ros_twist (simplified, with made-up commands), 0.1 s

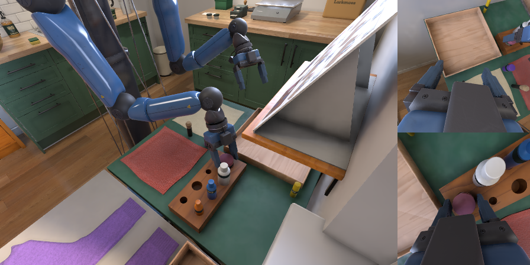R 545 -59 52, 35 -13 -93, -34 -94 0, 61. L 480 245 184, 56 -32 -76, -50 -87 0, 94. Base. Camera 781 -453 608, -49 55 -68, 79 61 -7

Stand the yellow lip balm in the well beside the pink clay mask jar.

right_twist: {linear: {x: -0.021, y: 0.005, z: 0.073}, angular: {x: 0.00, y: 0.00, z: 0.00}}
right_gripper: {position: 0.061}
left_twist: {linear: {x: 0.000, y: 0.000, z: 0.000}, angular: {x: 0.00, y: 0.00, z: 0.00}}
left_gripper: {position: 0.094}
cmd_vel: {linear: {x: 0.000, y: 0.000}, angular: {z: 0.00}}
